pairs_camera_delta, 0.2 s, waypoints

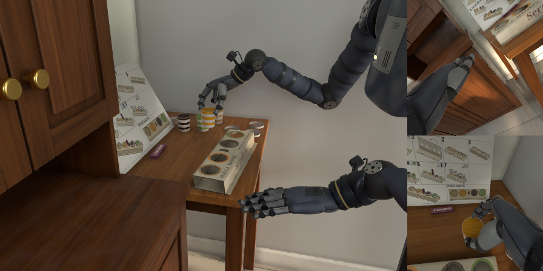R 19 -90 1122, -33 94 3, -72 -28 63, 46, tips 15 16 124, 24 77 125, 6 77 125, -10 42 56, -22 42 51. L 179 200 723, -29 84 46, 92 38 -12, 31, tips 55 -104 74, 27 -144 97, 4 -155 100, -18 -145 97, -40 -123 85. Base. Camera 1302, -1 -92 -40

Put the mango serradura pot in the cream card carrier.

R: position x=+8 y=+24 z=-50 rotation rx=-0.3 ry=-4.4 rz=-2.4 grip=-15 thumb thumb_x=+2 thumb_y=+18 thumb_z=-3 index index_x=-1 index_y=-9 index_z=-2 middle middle_x=+0 middle_y=-9 middle_z=-2 ring ring_x=+0 ring_y=+0 ring_z=+0 little little_x=+0 little_y=+0 little_z=+0 | L: position x=+0 y=+0 z=+0 grip=+1 thumb thumb_x=+0 thumb_y=+0 thumb_z=+0 index index_x=+0 index_y=+0 index_z=+0 middle middle_x=+0 middle_y=+0 middle_z=+0 ring ring_x=-1 ring_y=+0 ring_z=+0 little little_x=+0 little_y=+1 little_z=+1 | base forward=+0 left=+0 turn_left=+0.0
